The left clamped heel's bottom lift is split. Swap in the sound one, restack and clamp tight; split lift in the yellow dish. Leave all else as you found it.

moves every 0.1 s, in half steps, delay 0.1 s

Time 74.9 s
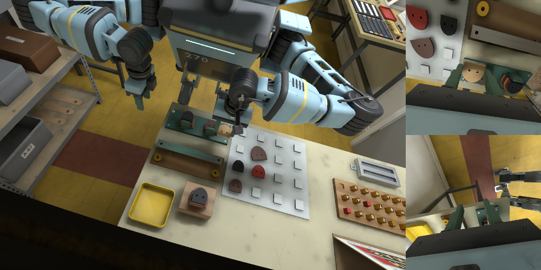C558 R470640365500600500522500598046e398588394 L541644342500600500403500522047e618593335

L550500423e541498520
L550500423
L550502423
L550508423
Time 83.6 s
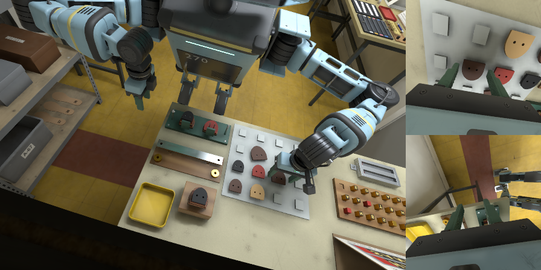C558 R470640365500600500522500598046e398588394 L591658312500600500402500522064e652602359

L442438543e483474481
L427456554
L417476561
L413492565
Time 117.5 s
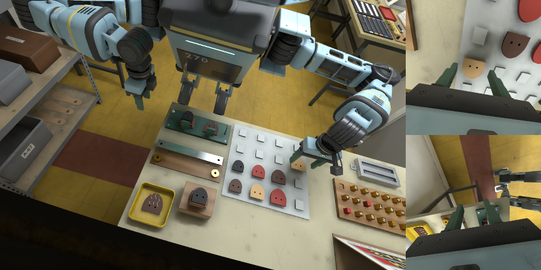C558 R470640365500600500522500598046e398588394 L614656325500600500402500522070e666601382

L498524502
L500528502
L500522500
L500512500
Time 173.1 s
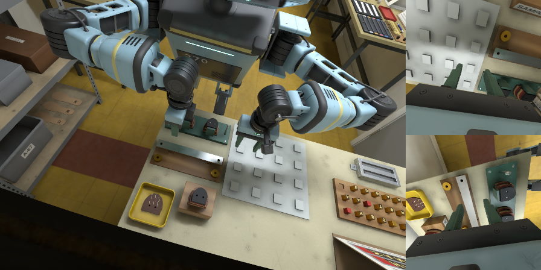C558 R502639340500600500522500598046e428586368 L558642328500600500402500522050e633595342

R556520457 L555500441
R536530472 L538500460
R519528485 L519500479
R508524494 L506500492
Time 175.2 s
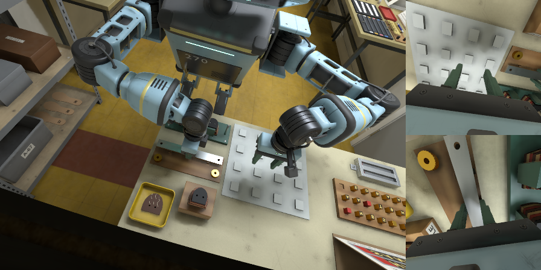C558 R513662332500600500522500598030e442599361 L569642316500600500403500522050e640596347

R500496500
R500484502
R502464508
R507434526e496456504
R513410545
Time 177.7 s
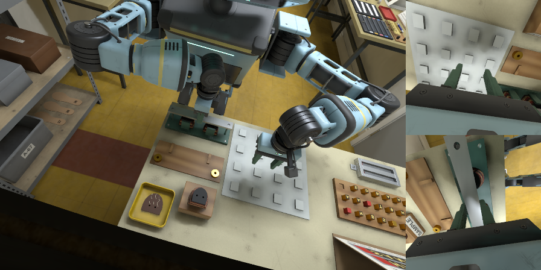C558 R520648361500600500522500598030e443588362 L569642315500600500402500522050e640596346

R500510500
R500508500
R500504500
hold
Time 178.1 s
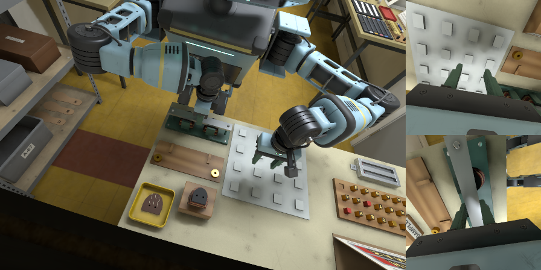C558 R520650361500600500522500598030e443589362 L569642315500600500402500522050e640596346

hold
R500502500500500500516
hold
hold
hold
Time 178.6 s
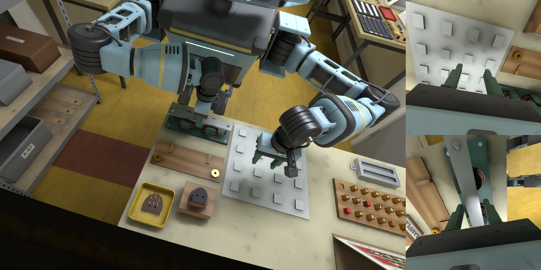C558 R520651361500600500522500598046e443589362 L569642316500600500402500522050e640596346

R500494500
R498478500500498500500
R494468492500490500500
R481470479500474500500
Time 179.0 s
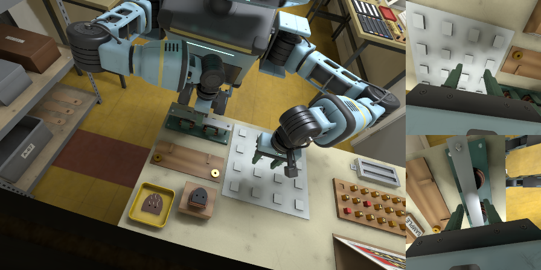C558 R520648361500600500520500598046e443588362 L569642316500600500402500522050e640596346

R466476466500454500500 L496500500
R453488451500434500500 L486500499
R445498441500420500500 L472498498
R441502439500414500500 L450498495
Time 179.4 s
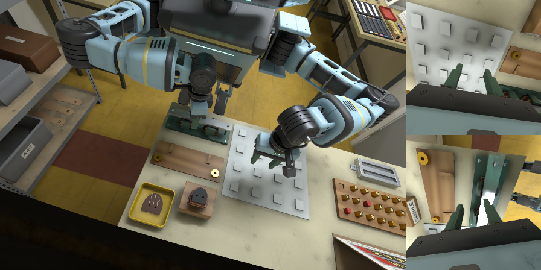C558 R512644352500600500481500598046e437588364 L567642315500600500402500522050e639596346

R440502437500414500500e465512514 L434500494
R442502437500414500500e469508514 L423502492e436488463
R443500439500416500500 L419504492
R443506441500416500500 L417514493
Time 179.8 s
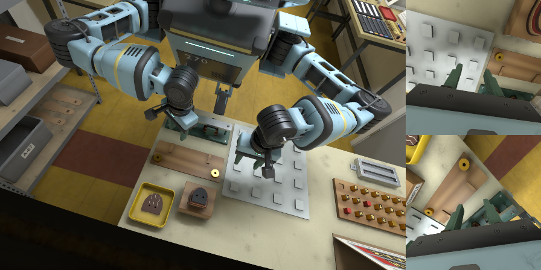C558 R499644338500600500426500567046e428592367 L552641314500600500403500522050e628595339

R443520441500416502500 L420532494
R451532449500442500500 L434542494
R464544462500474500500 L452550497
R479542477 L472542498
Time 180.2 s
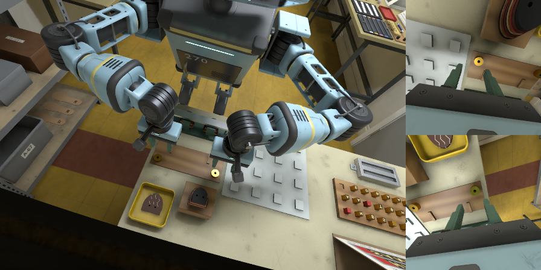C558 R488649326501600500403500524046e424596369 L536649313500600501402500522050e612597332

R491528490 L490526499
R498514498 L498512500
R500504500
hold
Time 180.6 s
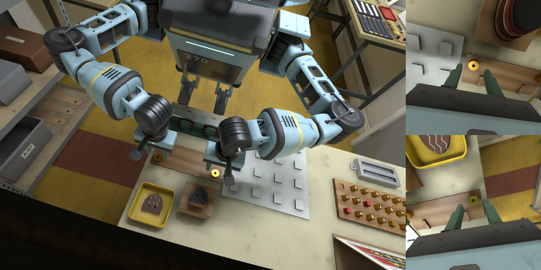C558 R486654324500600500403500522046e423600369 L534654313500600500402500522050e609601331

hold
R500510500498500500500 L500508502
R500520500 L500518502500502500500
R500532500 L500532502
R502538500 L500538500e500512500
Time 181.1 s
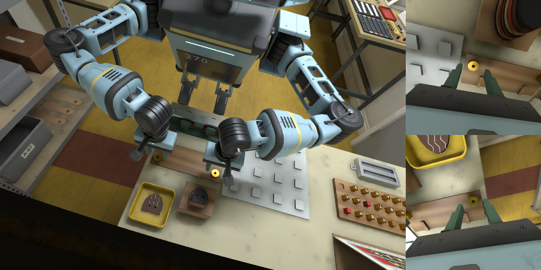C558 R486656324500600499403500522046e423601369 L534656313499600500403499523050e609602331

R502532500 L500532500
R500520500 L500520500
hold
hold
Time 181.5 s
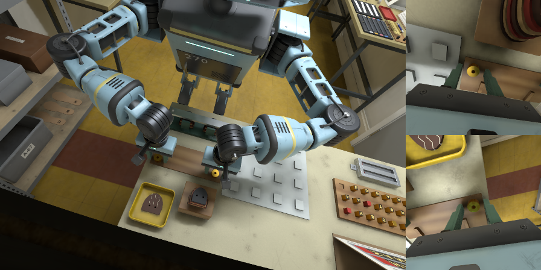C558 R486663324500600499403500522046e423604369 L534663313500600500403499523050e609604331

R500500500 L500500500
hold
R500500500500500500470 L500500500500500500466
hold
hold
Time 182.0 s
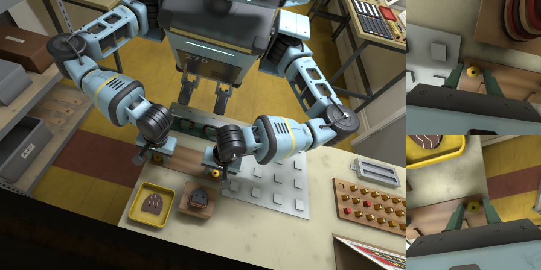C558 R486663324500600499403500522037e423605369 L534663313499600500403499523043e609605331

hold
L500498500
R500494500500494500500 L500492500500494500500
R500484502500484500500 L500484500500488500500
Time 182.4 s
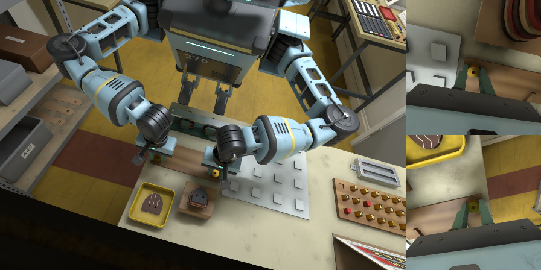C558 R486663324500600499403500522026e423605369 L534663313500600500403499523025e609605331

R500468506500468500500 L502468506500476500500
R503458516500454500500e492470504 L505454516500464500500
R508448538500446500500 L510446537500458500500
R513444559502444500500 L515442557500458500500
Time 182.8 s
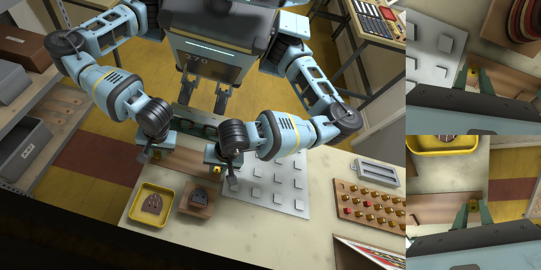C558 R486657326500600499400500500026e422601370 L534656315499600500400499505025e610602332

R516444579502444500500 L520442577500458500500e529462510
R517446589502446500500 L523446587500458498500
R519456595500446500500 L525454593500458498500
R519468595502446500500 L525466593500458500500
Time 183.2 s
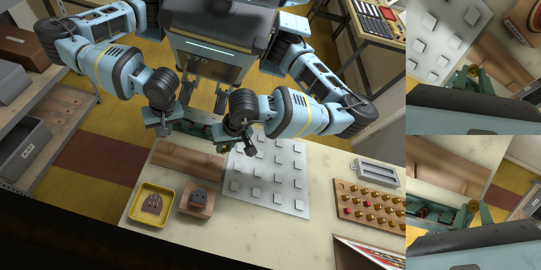C558 R490645342501600499409500459026e418594373 L539644330500600500404500474025e616595334

R519482589502446500500 L523480587500456500500
R517492581502446500500 L522492579502456500500
R511498561502448500500e506498498 L515504559502460500500
R508502540502452500500e504498498 L510512537500464500500e504492502
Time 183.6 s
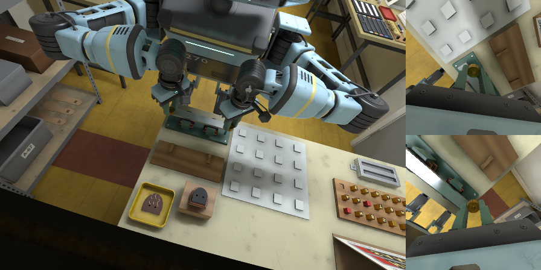C558 R493641362500600499433500425026e417593374 L544639349500600500417500444025e620591336

R505510518500468500500 L505516518500476500500
R502518506500486500500 L500516506500488500500
R500516502 L500514500
hold
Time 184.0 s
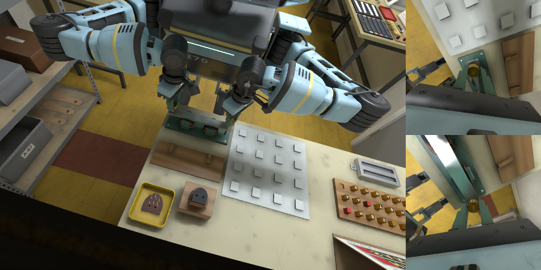C558 R494643367500600500454500411026e418594373 L545642354500600500429500429025e620591336

L500500500
hold
hold
R500502498 L496502500
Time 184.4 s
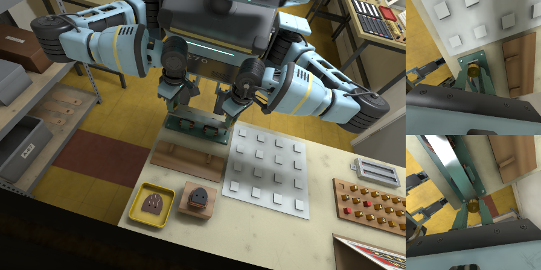C558 R494643367500600500454500411026e418594373 L545643354500600500429500429025e620591336

R500504500 L496504502
R500508500 L496508502
R500510500 L498510500
R500512500 L500512500
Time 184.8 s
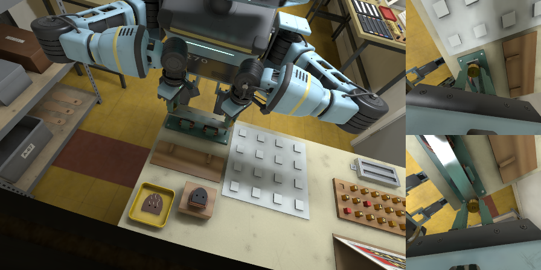C558 R494644367500600500454500411026e418595373 L545644355500600500429500429025e619592335

R500512500500508500500 L502512500500508500500
R500508500500548500500 L500508500502550500500
R500502498500594500500e498490502 L500502500502594502500
R500502498500614500500 L500502500502614500500
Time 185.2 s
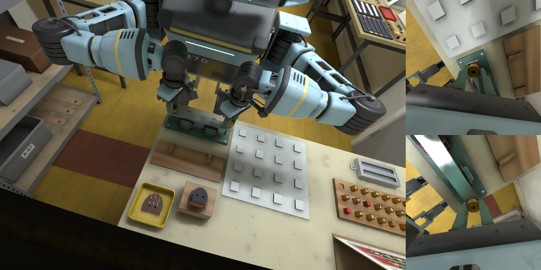C558 R494646367500600500441500419025e417596373 L545646355500600500419500441025e619594335

R500502498500618500500 L498502500502620500500
R500502498500620500500e500486500 L498502498502618500500e498508500
R500502496500620502500 L498502498504618500500
R500502496500620502500 L498502498504618498500
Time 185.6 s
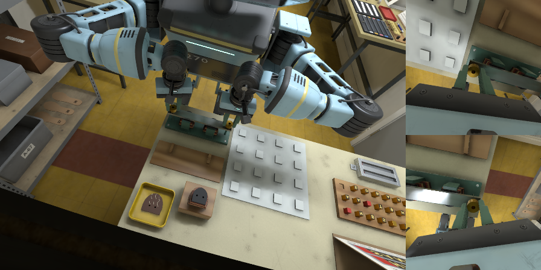C558 R494646367500600500400500493025e417593374 L545646355500600499403500524025e620596335

R500502496498620502500e500482502 L496502500502618500500e494506498
R498502496498618500500 L496502500502620500500
R498502496498618500500 L496502500502620500500
R498502498498620502500e502486500 L496502500502620500500
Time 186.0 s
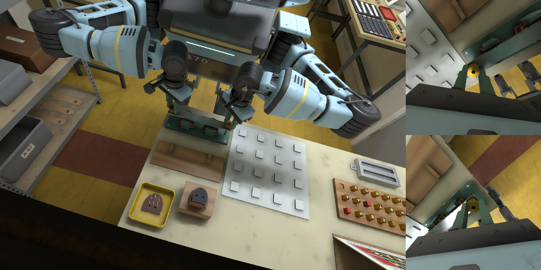C558 R495646367500600500432500573025e417590374 L545646355500600500458500591025e619597335

R498502498500620502500 L496502500504618500500
R498502498500618502500e500482502 L494502502504618500500
R498502498500618500500 L494502502504618500500
R498502498500620500500 L496502502504620500500e498506498
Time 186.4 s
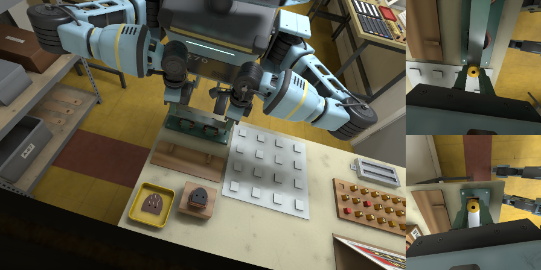C558 R495647367500600500515500599025e418587374 L545646354500600499544500590025e619600335

R498500498500620502500e506478502 L496502502504620500500
R498500498500620502500 L496502504504620500500
R498500498500620500500 L496502504504620500500
R498500498500618500500e502482504 L496502504504618498500
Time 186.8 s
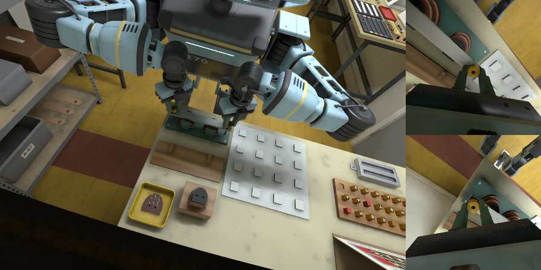C558 R495647367500600500587500550025e418584375 L545646354500600499598500521025e619601334

R498500500500618502500 L496502504504618498500
R500500500500618502500 L498502504504618498500
R500500498500618500500e506480504 L498502504504618498500e496506498
R500500498500618502500 L498502504504620498500
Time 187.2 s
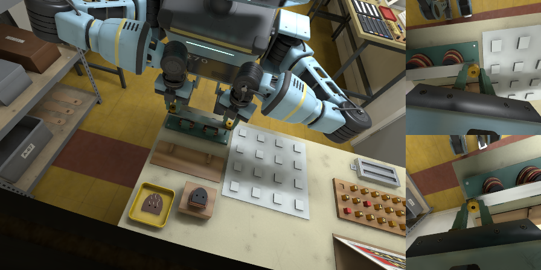C558 R494647367500600500593500464025e418581376 L545646354500600499578500438025e618604334

R500500498500610502500 L498502504504612500500
R500496498500570500500 L498498502502570500500
R500492498 L498494502502526500500
R500490498 L498492502
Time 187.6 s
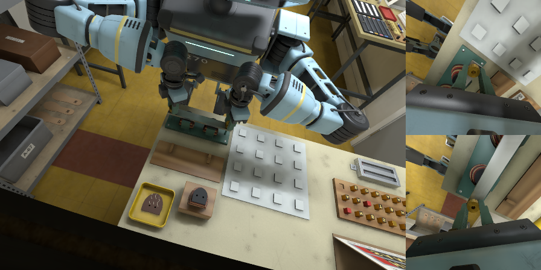C558 R494647367500600500545500411025e419577376 L545646354500600499516499401025e618605334

hold
hold
R500500502500500500500 L500500502500500500500
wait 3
R500500500500500500500 L500500500500500500500
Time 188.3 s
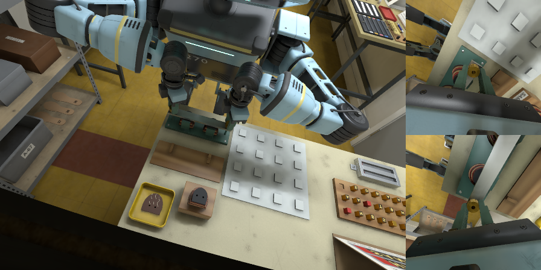C558 R494647367500600500543500410025e419577376 L545646354500600500513500401025e618605334

hold
hold
hold
R500500500500500500510 L500500500500500500510
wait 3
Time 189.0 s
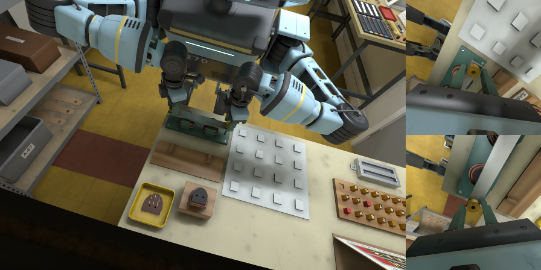C558 R494647367500600500543500410035e419577376 L545646354500600500513500401035e618605334

R500498500500490500500 L500500500500488500500e502488500
R500496500500450500500 L500496502500448500500e502466502
R500494498500410500500 L500494502500410500500
R500496498500392500500 L500496500498392500500
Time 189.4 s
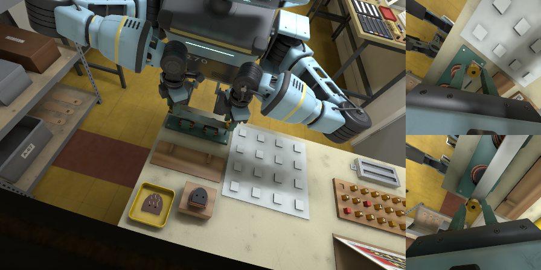C558 R494646367500600500557500418035e419578376 L545646355500600500529500404035e618602334

R500500500500386500500 L500500500498386500500e500488500
R500500500500382500500e498518496 L500498500498382500500
R500500502500380500500 L500500500498380500500
R502500500500382498500e498512498 L500500500498382500500
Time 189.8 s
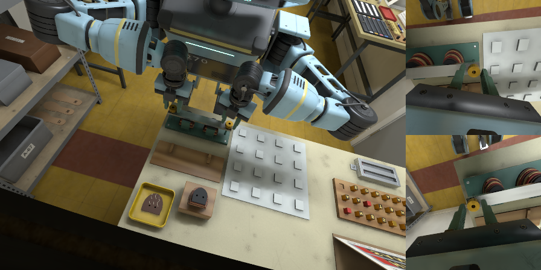C558 R494646367500600501599500489035e418582375 L545646355500600500591500459035e619599335

R500502500500382500500 L500502500498382500500
R500500500500382500500 L500500500498382500500e500486502
R500502500500382500500 L500500500498382500500
R500502500500382498500 L500500500498382500500
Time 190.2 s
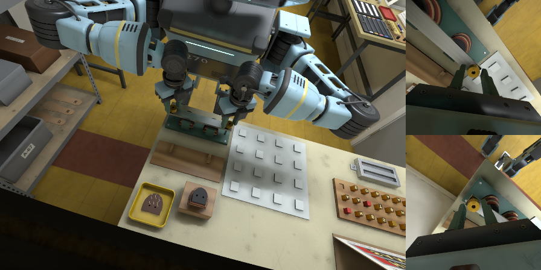C558 R494646367500600500571500570035e418585375 L545646355500600500589500545035e619597335

R500502500502382500500 L500502500498380500500e500490500
R500500500500380500500e502512498 L500500500498380500500
R500500500500380500500 L500500500498382500500
R500500500500382500500 L500500500498382500500
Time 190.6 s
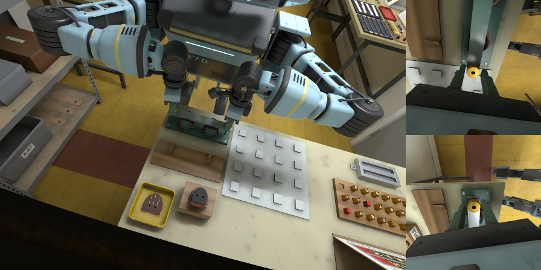C558 R494646367500600500490500599035e418589374 L545646355500600500520500598035e619595335

R500502500502382500500e496512498 L500500500498382500500e500486502
R500500500500382498500 L500500500498382500500
R500500500500382498500 L500500500498382500500
R500502500500380500500 L500500500498380502500e502490502
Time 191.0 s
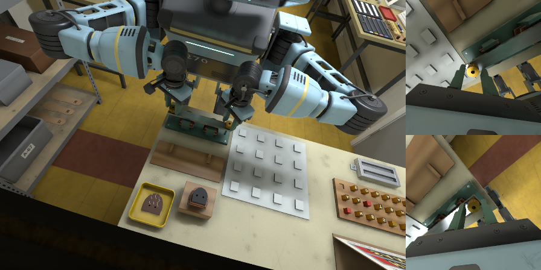C558 R494646367500600500416500555035e417592374 L545646355500600500437500578035e619592335

R500502500500382500500 L500500500498382502500
R500500500500382500500e504510498 L500500500498382500500
R500500500500382500500 L500500500498382500500
R500500500500382500500e502506498 L500500500498382500500e500486500
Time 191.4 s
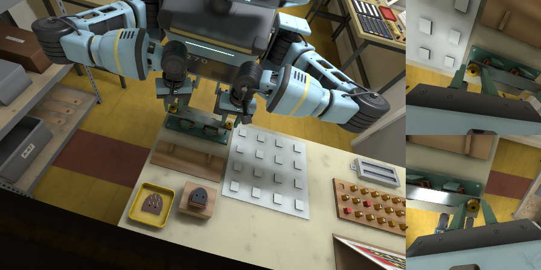C558 R494646367500600500405500469035e417595373 L545646355500600500400500500035e619590336

R500502500500386500481 L500500500498386500481
R500502500500426500500 L500500500500426500500
R500500500500472500500 L500502500500472500500
hold
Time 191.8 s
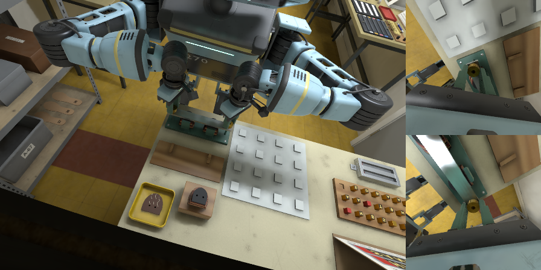C558 R494647367500600500452500412026e418597373 L545646355500600500428500431026e619588336

R500500500500506500500 L500502500500506500500
R500500500500546500500 L500502500500546500500e502500500
R500500500500592502500e500486500 L500502500502592500500
R500500500500614502500 L500502500502616500500
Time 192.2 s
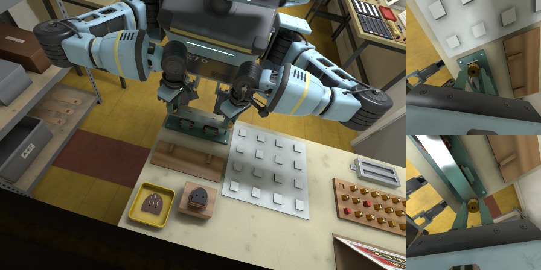C558 R494647367500600500442500418026e418597373 L545646355500600500421500439025e619588336

R500500498500618500500 L500502500502620500500
R500500498498618500500e498486502 L498502500504620500500
R500500498498618500500 L498502500504618500500
R500500500500618500500 L498502500502620500500e500510498
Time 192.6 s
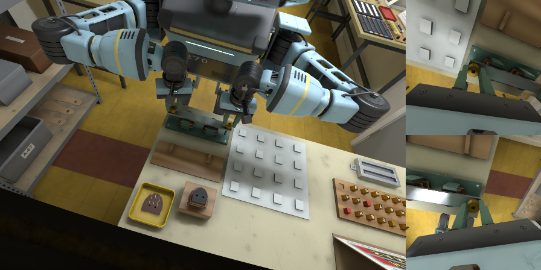C558 R494647367500600500400500492026e418595373 L545646355500600500402500522025e620591336

R500500500500620500500e500482502 L498502500502620500500
R500500498500618500500 L496502500502620500500
R500500498500618502500 L496502500502620500500
R500500498500620502500 L496502500502620500500e496508498
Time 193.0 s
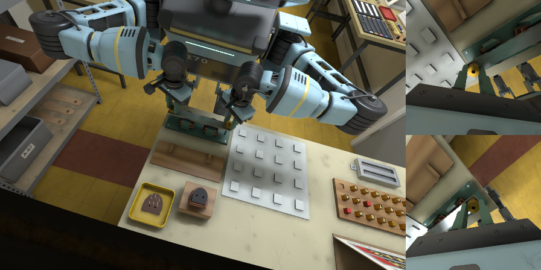C558 R494647367500600500431500572026e417592374 L545646355500600500455500589025e620593335

R500500498500620500500 L496502500504620500500
R500500498498618500500e502484502 L496502502504620500500
R500500498498618500500 L496502502504622500500
R500500498500618500500e502478504 L496502502504622500500
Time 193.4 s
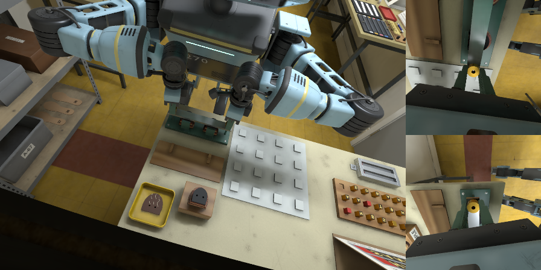C558 R494647367500600500513500599026e418589374 L545646354500600500542500591025e619595335

R500500498500620500500 L496502502504620500500e500510498
R500500498500620500500 L496502502504620500500
R500500498498618500500 L496502504504620500500
R500500498498618502500 L496502504504620500500e500510498
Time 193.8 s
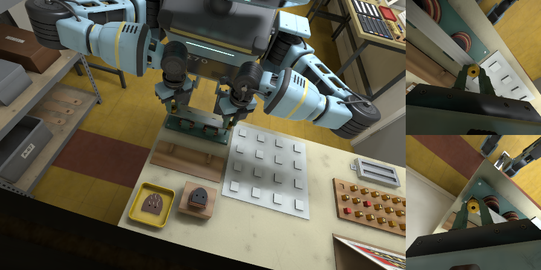C558 R494647367500600500585499552025e418585375 L545646354500600499597500524025e619598335

R500500498500620502500 L498502504504622500500
R500498498500620500500 L498502504504622498500
R500498498498618500500e502480504 L498502504504620498500e496508498
R500498498498618500500 L498502502504618500500
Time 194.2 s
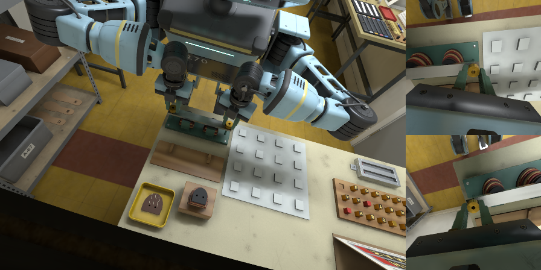C558 R494647367500600500594500466025e418583375 L545646354500600499579500439025e619600334

R500498498500612500510e506480504 L498502502504614500510
R500498498500574500500 L498502502502576500500
hold
R500500500500504500500 L500500500500506500500
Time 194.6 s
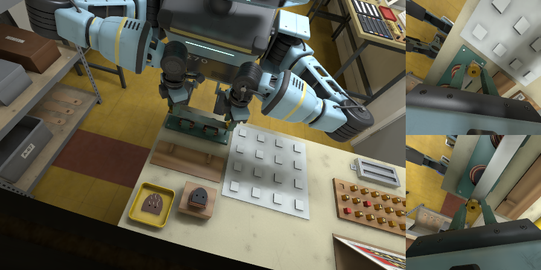C558 R494647367500600500545500411035e419579376 L545646355500600500516500401035e618602334

R500502500500496500500 L500500500500496500500
R498502500500456500500 L500500500500454500500
R498500500500408500500 L500500500500408500500e500486502
R500500500500386500500 L500500500498386500500
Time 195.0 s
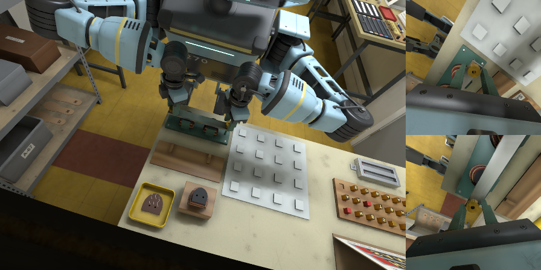C558 R494647367500600500555500417035e419579376 L545646355500600500527500404035e618602334

R502500500500382500500 L500500500498382500500
R500502500500382500500e502518496 L502500500498382500500
R500500500500382500500 L500498500498382500500e502488500
R500500500500382500500 L500500500498382500500
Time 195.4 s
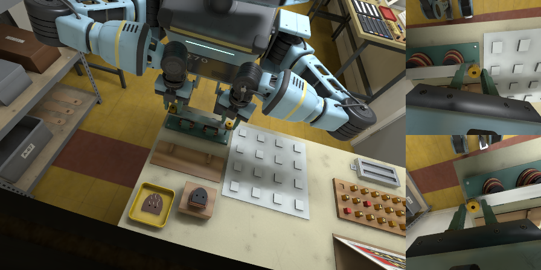C558 R494647367500600500599500489035e418583375 L545646355500600500591500459035e619600335

R500500500500382500500e496512498 L500500500498382500500
R500500500500382500500 L500500500498382500500
R500500502500382500500 L500500500498382500500e498484502
R500500502500382500500 L500500500498382500500
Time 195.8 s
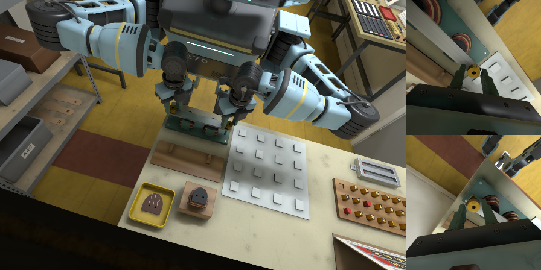C558 R494647367500600500571500570035e418586374 L545646355500600500589500545035e619598335

R500500500500382500500 L500500500498382500500
R500502500500380500500 L500500500498380500500e502492500
R500500500502380500500e498512498 L500500500498380500500
R498498500502382500500 L500500500498382500500
